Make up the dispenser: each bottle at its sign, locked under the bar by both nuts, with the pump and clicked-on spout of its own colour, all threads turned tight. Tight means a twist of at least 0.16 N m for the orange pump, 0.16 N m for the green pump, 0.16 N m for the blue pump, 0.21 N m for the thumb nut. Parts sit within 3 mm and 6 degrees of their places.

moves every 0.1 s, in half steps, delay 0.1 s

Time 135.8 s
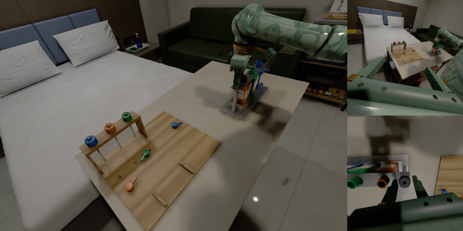C542 R553590387501600499456500410039e611547345 L497522199475535590597506525110e561538111

R501500499500390500500e488520489
R500498500501388499500
R500498500501388499500e485520489
R500498500500390500500
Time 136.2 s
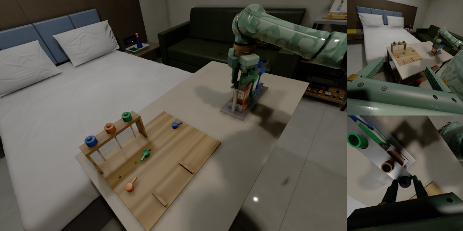C542 R554590387501600500544500410039e608551342 L497522199475535590597506525110e561538111

R500500500500390500500
R501500501500390500500e500500500
R500500500501388499500
R501500499501388499500e503496503
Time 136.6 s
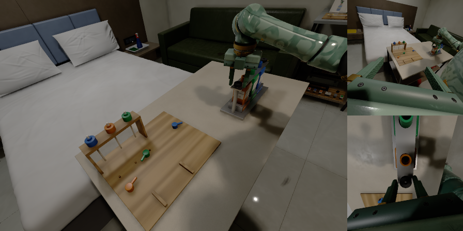C542 R554590387500600500592500460039e607553342 L497522199475535590597506525110e561538111

R501500499499390499500
R500500500499390499500
R500500500500388500500e500500500
R500500500500388500500
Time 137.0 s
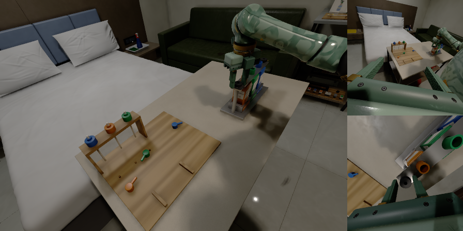C542 R554591387501600500588499547039e607553342 L497522199475535590597506525110e561538111

R500498500500390500500
R500500500500390500500e501498501
R500500500500396500500
R501500501500434500500
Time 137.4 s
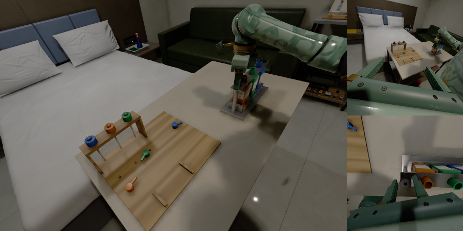C542 R554591387501600500529500596039e607552342 L497522199475535590597506525110e561538111

R500498500500474500500
hold
hold
R501500499500502500461
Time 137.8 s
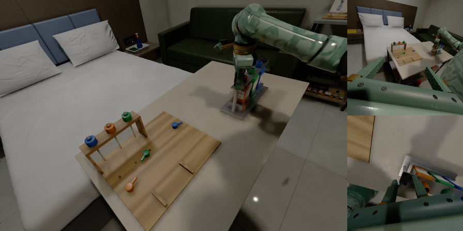C542 R553590387501600500517500599039e607553342 L497522199475535590597506525110e561538111

hold
hold
hold
R501500499500508500500
R500500500500546500500e503494503
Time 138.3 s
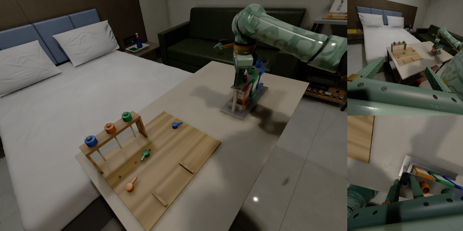C542 R553590387501600500518499598028e607553342 L497522199475535590597506525110e561538111

R501500499499588501500
R501500499499612501500e513484509
R501500499500616500500
R500500497500616500500e513482509
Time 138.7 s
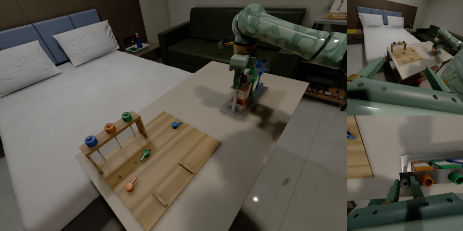C542 R554590387501600500573499569028e609549344 L497523199475535590597506525110e561538111

R500500497499616501500
R500500497499616501500e510484507
R500500497501616501500
R498500496501616501500
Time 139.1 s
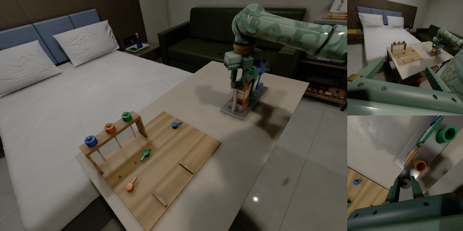C542 R554590388501600500600499503028e611546345 L497522199475535590597506525110e561538111

R497500497500616503500e509484508
R497502497499616501500
R497502497500616503500e506488505
R496502496500616503500
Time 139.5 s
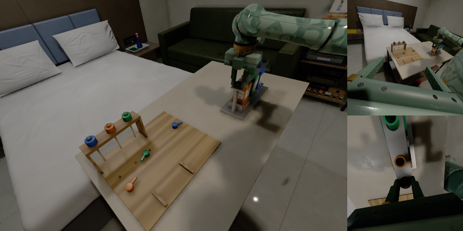C542 R554590388502600500561499421028e614541348 L497522199475535590597506525110e561538111

R494502497501616501500e506486505
R494502497501616501500
R496502499501616501500e503494503
R494502500501616501500e497512494
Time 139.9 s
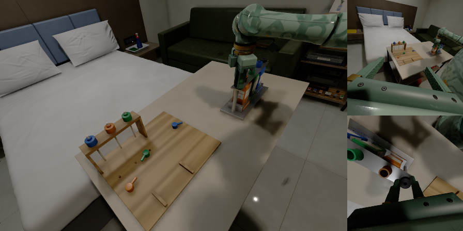C542 R554590387501600500482500402028e615538349 L497522199475535590597506525110e561538111

R494502500501616501500
R494502500501616501500e501496501
R496502502501616501500e499504499
R496502502501616501500e495514493
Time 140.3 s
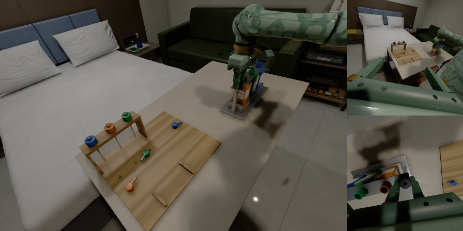C542 R554591387501600499415500447028e615538349 L497522199475535590597506525110e561538111

R496502502503616500500
R496502502503618500500e502492504
R497502503501614501500e496510496
R497502503501592501500e495514493
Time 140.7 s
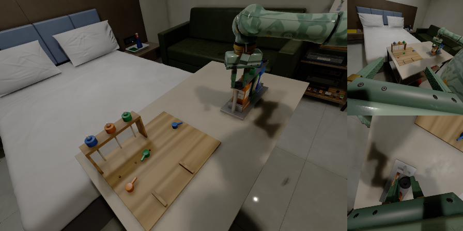C542 R554591387501600500404501528028e615539349 L497522199475535590597506525110e561538111

R499502501501566501511
R499500501500536500500
hold
hold
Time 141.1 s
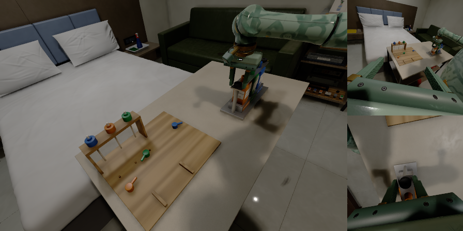C542 R554591387501600499423501564039e614538349 L497522199475535590597506525110e561538111

R500500500501492501500
R500500500501454501500e497516492
R500500500500414500500
R500500500500394500500e491518492
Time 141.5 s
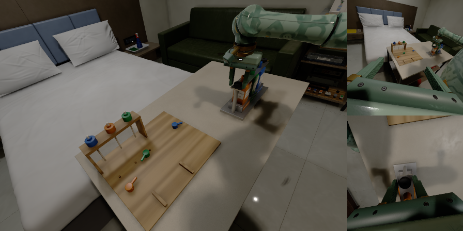C542 R554591387500600500416500554039e614540348 L497522199475535590597506525110e561538111

R501498501500390500500
R501498501500390500500e491518492
R500500500501388499500
R500500500501388499500e490520491
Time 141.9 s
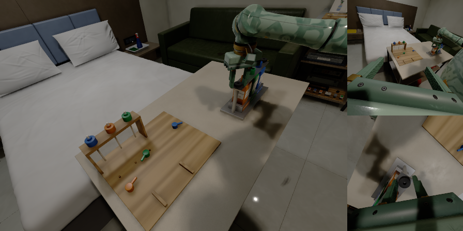C542 R554591387500600500402500479039e613543346 L497522199475535590597506525110e561538111

R500500500500390500500
R500500500499390499500e488520492
R500500500500390497500
R500498500500388500500e488518489
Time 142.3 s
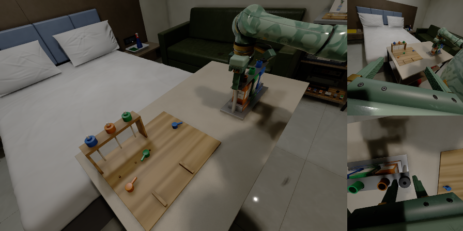C542 R554591387500600500448500415039e611547345 L497522199475535590597506525110e561538111

R500498500500388500500
R503500500500390500500e488520489
R503500500500390500500
R500500500500390500500e485520489
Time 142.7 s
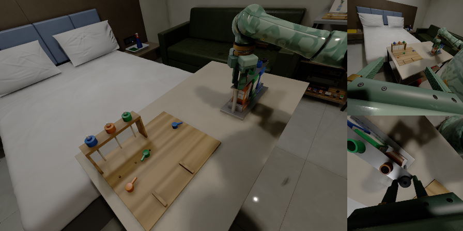C542 R554591387501600500525500403039e608550343 L497522199475535590597506525110e561538111

R499500499501388499500
R500500500501388499500e499500499
R500500500500390500500
R501498501499390499500
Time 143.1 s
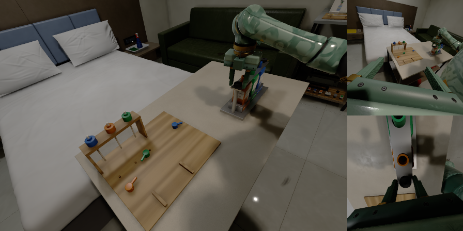C542 R554591387501600500592499460039e607553341 L497522199475535590597506525110e561538111

R500500500500390500500e501498501
R500500500500388500500
R501500499500388500500
R500498500500390500500e500502500
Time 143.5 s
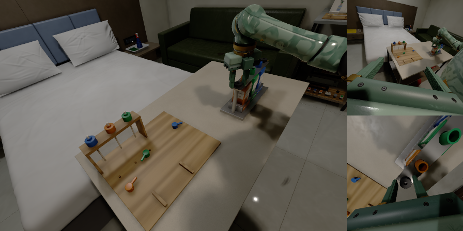C542 R554591387501600500596499529039e607552342 L497522199475535590597506525110e561538111

R500498500500390500500
R500500500500390500500
R500500500500396500500e485518489
R500500500500434500500
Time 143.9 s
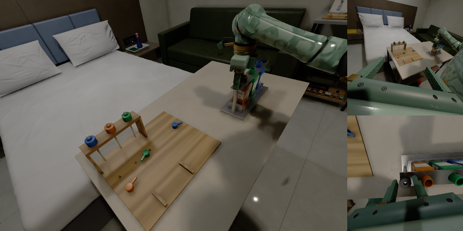C542 R554591387500600500546500589039e606554341 L497522199475535590597506525110e561538111

R500498500500474500500
hold
hold
R500500500500502500461
